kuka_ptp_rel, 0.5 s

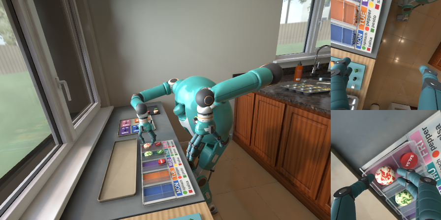R joints 100 28 -69 98 81 -92 -47, 420 52 54, -2 2 -100, -73 68 3, 49, tips 0 -34 145, 12 32 146, -12 33 147. L joints 90 143 -73 130 -66 79 -168, 252 483 192, -1 2 -100, -100 -5 1, 126, tips 0 83 141, 12 -82 142, -12 -82 142. Torso joints 410. Base. Camera 582 982 604, -29 -89 -34, -93 34 -9

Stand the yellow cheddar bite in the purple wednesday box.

R: PTP_REL {A1 0.50, A2 12.81, A3 5.03, A4 13.22, A5 6.62, A6 -4.12, A7 2.65}
R: GRIP(57.7)
R: SET_thumb({thumb_x 0.0, thumb_y -4.2, thumb_z 0.1})
R: SET_index({index_x 0.0, index_y 4.7, index_z 0.0})
R: SET_middle({middle_x 0.0, middle_y 3.4, middle_z -0.9})
L: PTP_REL {A1 -0.05, A2 -0.08, A3 -0.06, A4 0.01, A5 -0.06, A6 -0.06, A7 0.05}
